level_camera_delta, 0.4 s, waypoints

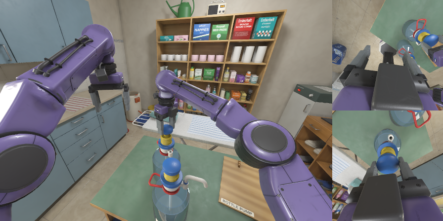R 2 318 460, 0 100 0, -73 0 -69, 61. L -196 190 412, 0 100 0, 99 0 12, 94. Base. Camera 639, 0 44 90, 100 0 0

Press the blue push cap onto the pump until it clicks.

R500508499500500500488 L500500500 B500500500
